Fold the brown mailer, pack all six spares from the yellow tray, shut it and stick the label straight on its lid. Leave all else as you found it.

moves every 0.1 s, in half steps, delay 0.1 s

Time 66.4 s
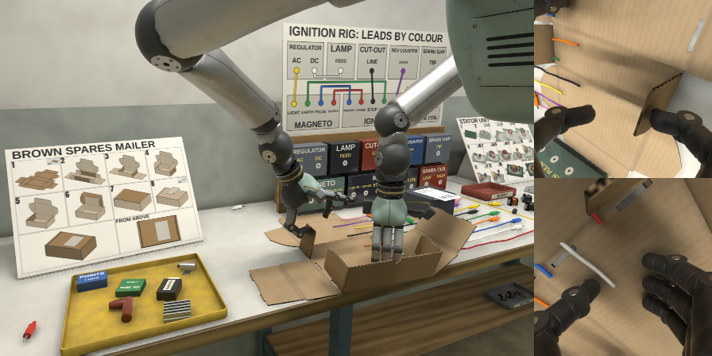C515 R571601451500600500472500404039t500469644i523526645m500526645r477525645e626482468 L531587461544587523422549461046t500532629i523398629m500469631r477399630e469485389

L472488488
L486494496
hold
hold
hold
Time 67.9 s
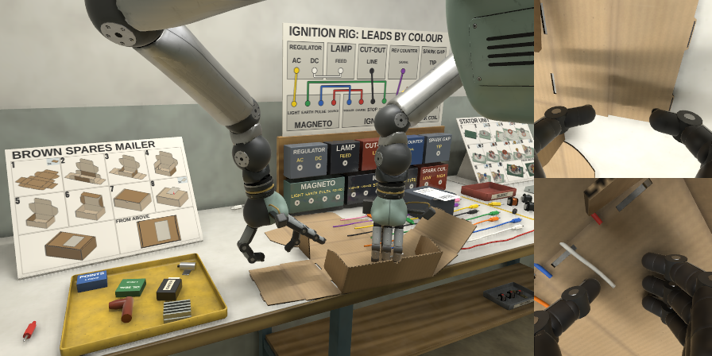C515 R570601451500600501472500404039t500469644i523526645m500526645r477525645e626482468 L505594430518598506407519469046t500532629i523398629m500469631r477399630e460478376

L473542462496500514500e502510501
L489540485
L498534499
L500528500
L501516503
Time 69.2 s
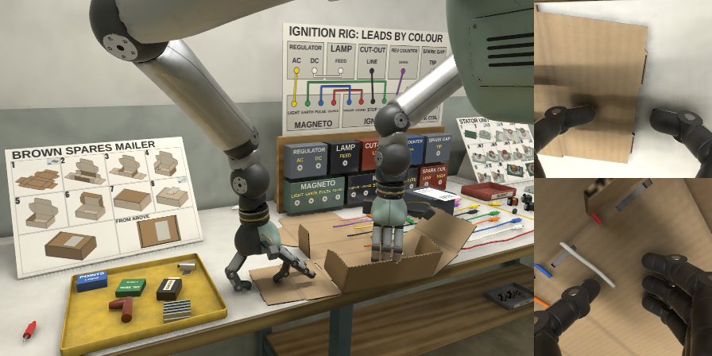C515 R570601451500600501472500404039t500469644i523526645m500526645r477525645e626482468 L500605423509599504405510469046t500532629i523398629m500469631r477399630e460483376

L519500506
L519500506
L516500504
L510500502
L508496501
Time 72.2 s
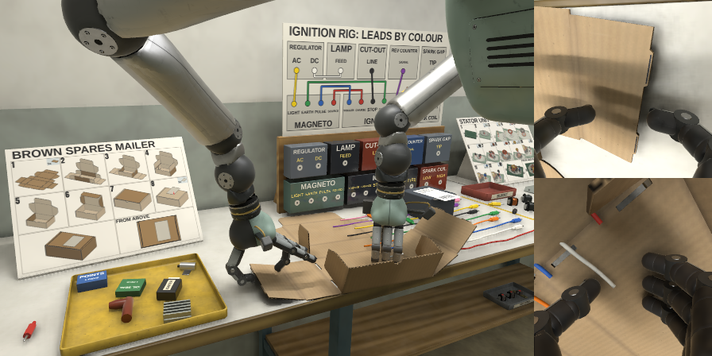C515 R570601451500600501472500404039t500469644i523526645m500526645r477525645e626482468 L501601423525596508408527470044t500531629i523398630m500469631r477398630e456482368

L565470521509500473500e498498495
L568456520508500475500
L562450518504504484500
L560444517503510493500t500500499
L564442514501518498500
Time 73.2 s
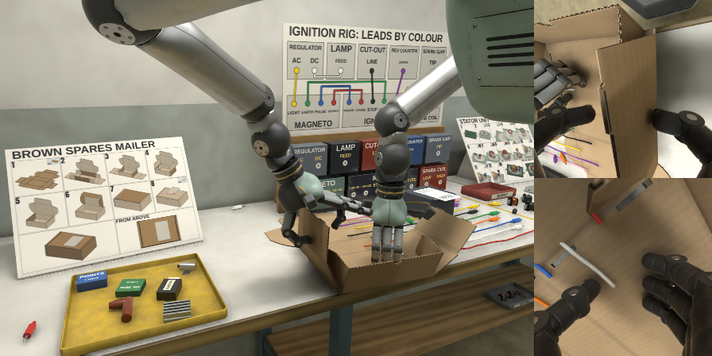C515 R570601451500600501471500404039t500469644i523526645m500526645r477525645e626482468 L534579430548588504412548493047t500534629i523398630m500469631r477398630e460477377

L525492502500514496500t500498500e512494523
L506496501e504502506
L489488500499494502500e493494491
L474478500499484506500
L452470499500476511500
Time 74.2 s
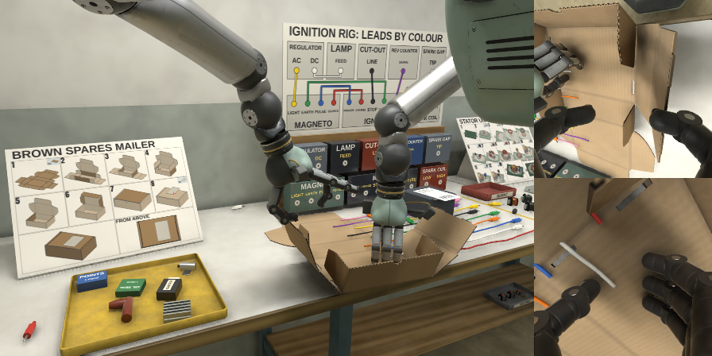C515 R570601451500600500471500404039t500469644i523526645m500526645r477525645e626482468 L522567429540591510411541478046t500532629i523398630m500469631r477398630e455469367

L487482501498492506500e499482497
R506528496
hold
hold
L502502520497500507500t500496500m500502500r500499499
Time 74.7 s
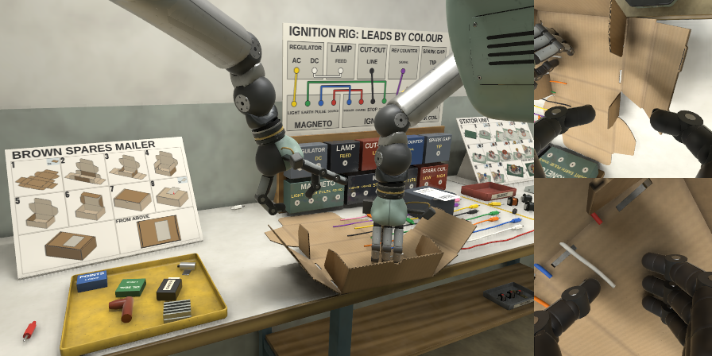C515 R570601451500600501471500404039t500469644i523526645m500526645r477525645e626482468 L518563428535593512412537471046t500533629i523398630m500469631r477398630e454465364

L503506545495500517500t500493500m500505500
L504510567491500527500m500505500
L506512579488500532500t500495500m500505500
L507514586488500534500t500501500m500501500
L507522586484500532500t500498499i500501501m500506498r500500499e603492625
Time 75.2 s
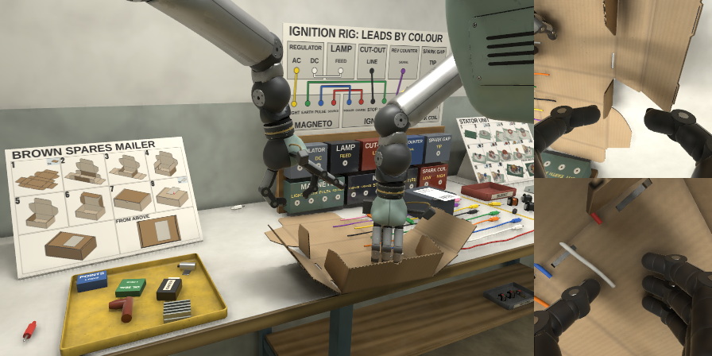C515 R570601451500600501471500404039t500469644i523526645m500526645r477525645e626482468 L517565441519598506407520469036t500527629i523398630m500473631r477399631e463463384

L514540574474500519500t500501500i500500499m500501500r500498498e614512616
L521554563469502506500t500499500r500498498e619538603
L521564548468502497500t500496499i500501501m500507498r500498498e620552580
R504526495 L518568534471500492500t500499500i500498498m500501500r500497497e624554566
L513564525481500494500t500499499m500502499e607560546
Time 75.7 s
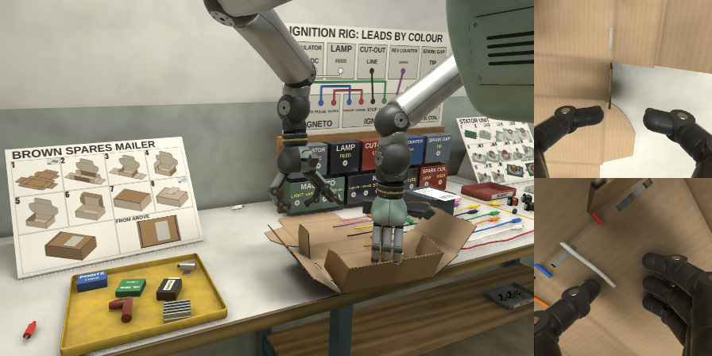C515 R570601451500600500471500404039t500470644i523526645m500526645r477525645e626482468 L521577459506598481405500469032t500526629i523401632m500477630r477401632e493469413

L505562513490500498500t500500501i500496497m500497501e581564524
L499558502494498498500m500498501e560560513
L497550501496500498500e556554506
L498532499498500499500e535534504
hold
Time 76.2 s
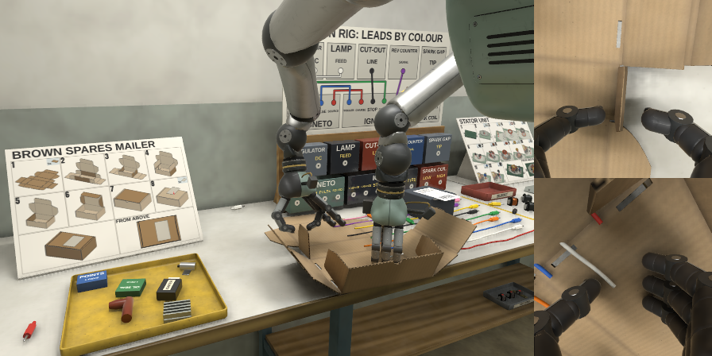C515 R570601451500600500471500404039t500470644i523526645m500526645r477525645e625482468 L523593462510595469405500469030t500525629i523398630m500477630r477401633e514484419

hold
hold
hold
L500500500
Lt500496499m500503500
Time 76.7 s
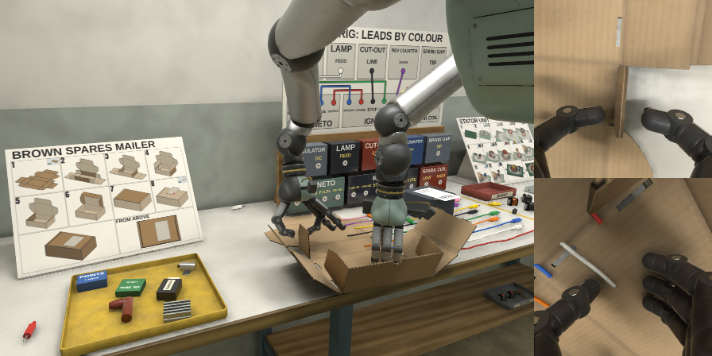C515 R570601451500600500471500404039t500470644i523526645m500526645r477525645e626482468 L523594462510595469405500468030t500525629i523397629m500477630r477401633e515485420

Lt500494499m500505500
Lt500495500
Lt500496500m500505500
Lm500505500
Lt500498500m500505500
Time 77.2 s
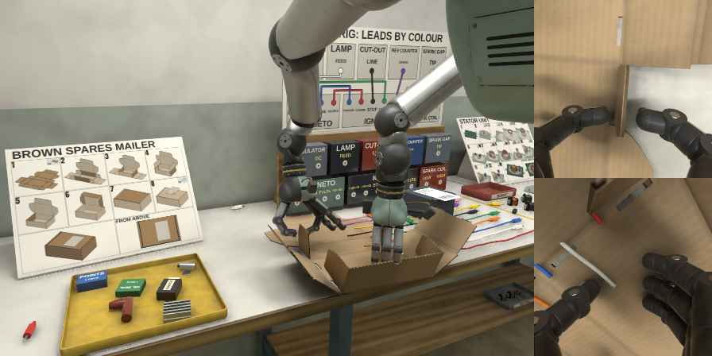C515 R570601451500600500471500404039t500470644i523526645m500526645r477525645e626482468 L523594462510595469405500468021t500520629i523397629m500482630r477401633e516486420

Lt500497500m500505500
Lt500496500m500505500
Lt500496500m500505500
Lt500496499m500505500
Lt500496499m500505500
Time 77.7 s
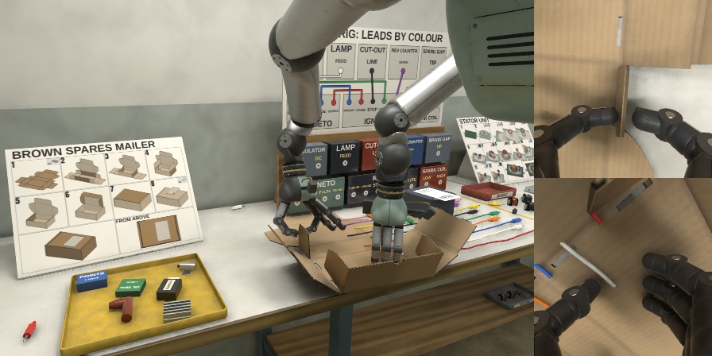C515 R570601451500600500471500404039t500470644i523526645m500526645r477525645e626482468 L523594462510595469405500468010t500516629i523397629m500489630r477401633e516486420

Lt500496500m500505500
Lt500496500m500504500
Lt500496500
Lt500498498i500501501m500504497r500497497
Lt500495496i500506505m500511493r500499499
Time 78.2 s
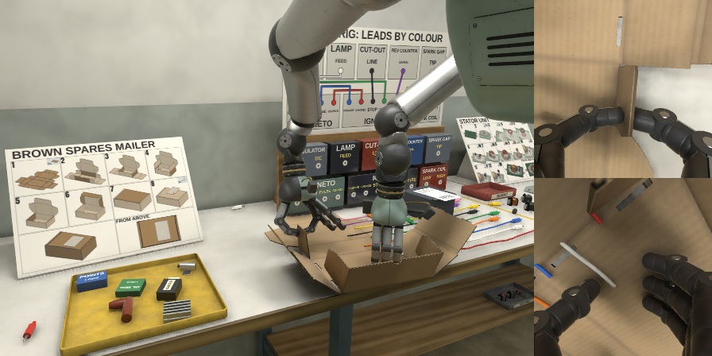C515 R570601451500600500471500404039t500470644i523526645m500526645r477525645e626482468 L523594462510595469405500468001t500512629i523397629m500494631r477401633e516486420

Lt500491493m500516488r500503502
Li500506505m500516488r500505504
Lt500490494i500506505m500517488r500505504
L497500497i500506505r500503502
L498498488507500503500i500507505r500502502
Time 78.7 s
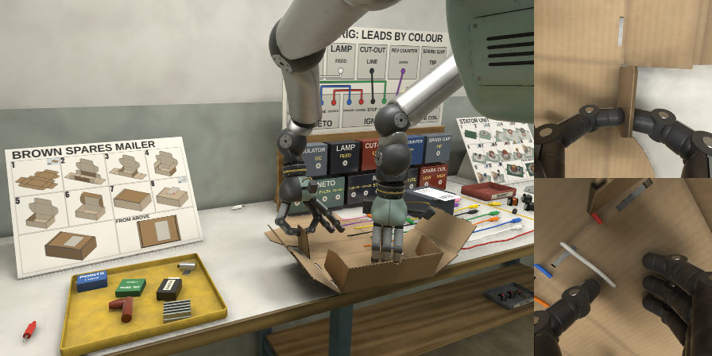C515 R570601451500600500471500404039t500470644i523526645m500526645r477525645e626482468 L523595462510595469405500469000t500511628i523404635m500494630r477408638e516486420

L505492483518500508500i500507504r500502501e407484473
L507488479528500510500e388486461
L509486478530500511500t500491495i500505503
L511486474532500512500i500507504
L514486471533500510500
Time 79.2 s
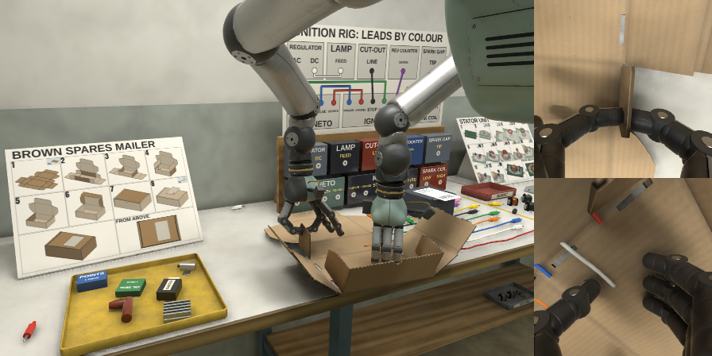C515 R570601451500600500472500404039t500470644i523526645m500526645r477526645e626482468 L524593459504599487405499469000t500510628i523413640m500494631r477414642e495481412

L514488467533500510500
L515492465533500510500
L518498458531500509500
L519506450527500509500i500502501
L520516448517500505500
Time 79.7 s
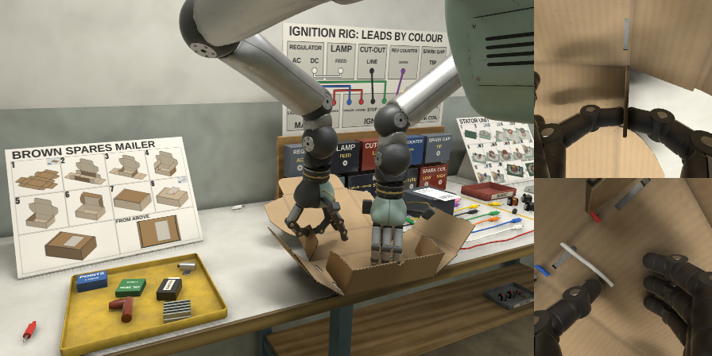C515 R570601451500600500472500404038t500471643i523527645m500527645r477527645e625482468 L527590452494598518405500469000t500510628i523419644m500495631r477415643e481480403

L519526450508500501500e497518492
L517532455500500500500
R507528499 L513536464494502499500
L509528478492502499500
hold
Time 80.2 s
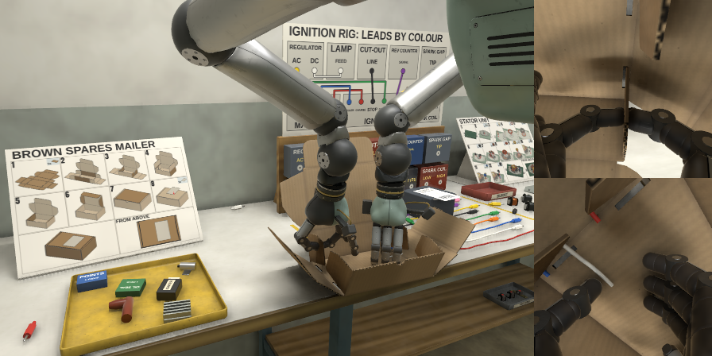C515 R570601451499600500472500404038t500471643i523527645m500527645r477527645e625482468 L532594441491596525405500468000t500511628i523420645m500495630r477415643e479484401

hold
hold
Lt500488493m500520485
L500510500t500486492m500523482
hold
L501510503
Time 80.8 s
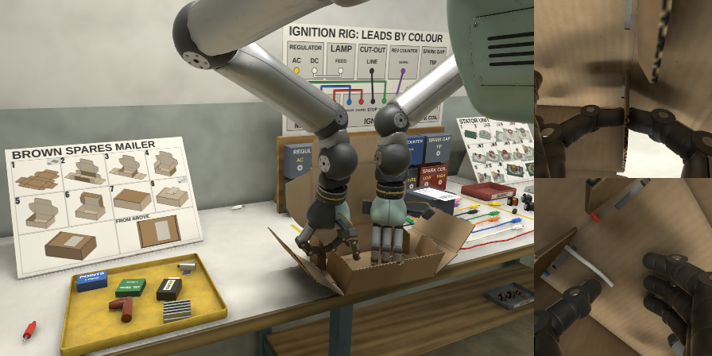C515 R570601451499600500472500404038t500471643i523527645m500527645r477527645e625482468 L532596440492597523405500468000t500511628i523420645m500495630r477415643e480484401

hold
L501510503
hold
hold
R507494499501506498500r500503501
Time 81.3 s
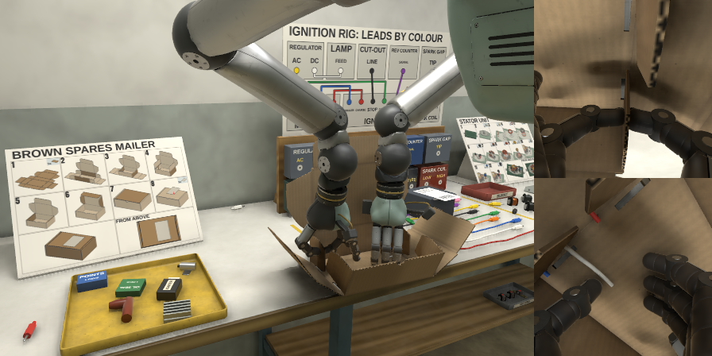C515 R570601451499600500472500404038t500471643i523527645m500527645r477527645e625482468 L532596440492597524405500468000t500511628i523420645m500495630r477415643e479485400

R513480495501510498500t500493502i500508502m500508502r500508502 L500510504
R511446494502514501500t500483502i500518501m500518501r500518501
R515414489502514501500t500474500i500526500m500526500r500526500 L503506497
R525400487501510498500t500475499i500524499m500524499r500524499 L502506494
R537404485501502498500t500483499e539434510 L502508494
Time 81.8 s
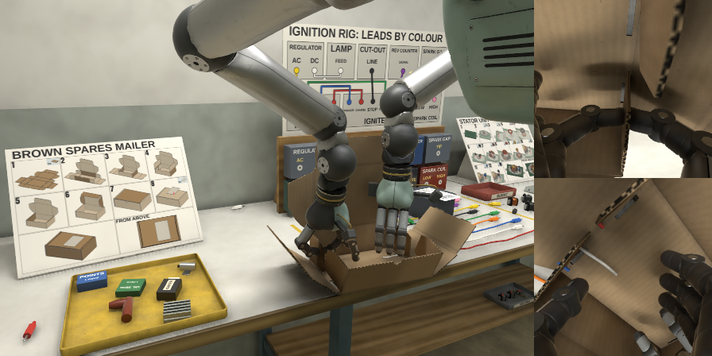C515 R573587450500600501463501407076t500453646i523547648m500547648r477547647e630476470 L532597441492597523405500469000t500511628i523420645m500495630r477415643e480485401

R554414486500490500500e554434506 L502510496
R572424485498480499500
R581436484499476497500i500501500m500501500r500501500 L501510498
R584446481503476499500
R594470479508478497500 L500510500
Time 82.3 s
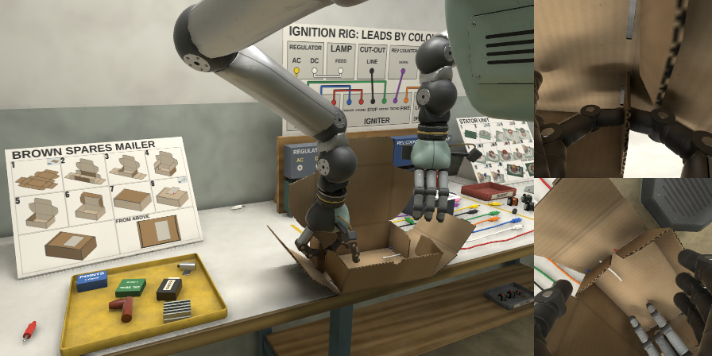C515 R591566446500600501476501403099t500441645i523558646m500558646r477558646e647459471 L532597440492597523405500469000t500511628i523420645m500495630r477415643e480485400

R601498478512482497500 L500510500
R601522478517486496500e556514491
R598540479519488497500e547528492
R568564483514492497500e539568495 L500512500
R536582487e532592492
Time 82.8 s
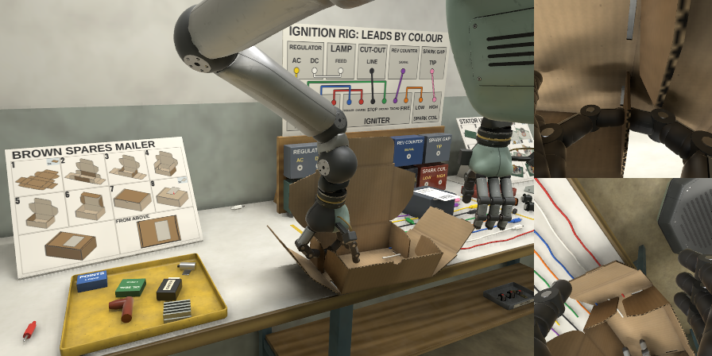C515 R617570441501599515491515402100t500441645i523558646m500558646r477558646e665460469 L532597440492597524405500469000t500511628i523420645m500495630r477415643e480486400

R503590488501498498500e507594494 L500510500
R472582488e477586499
R441556481
R423526478
R423500491504500500500e394504514 L498512499
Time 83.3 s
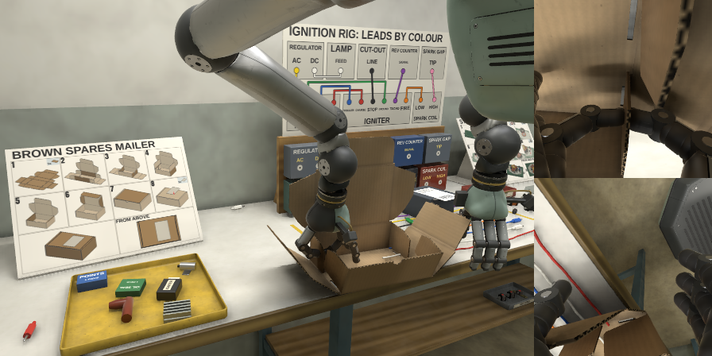C515 R611590437502599516492516402100t500441645i523558646m500558646r477558646e661482468 L532598441492597523405500468000t500511628i523420645m500495629r477415643e480486400

R434488513509500499500e409486509
R445484533511500500500e436482503 L500510500
R453488539509500499500e454482502
R456488521512500498500e433482500
R452484499513500499500t500499500e403474493
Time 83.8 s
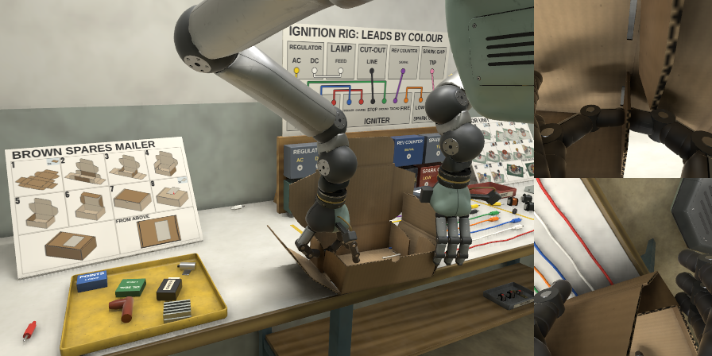C515 R595587443502597524492524403100t500441645i523558646m500558646r477559646e640481470 L532598441492597523405500469000t500511628i523420645m500495629r477415643e480486401

R454486485512500498500e392472482 L499510497
R457488484512500498500r500498501e398472478
R462492486e419474476
R470498489503500499500r500497501e449486482
R472500490498500499500t500501500
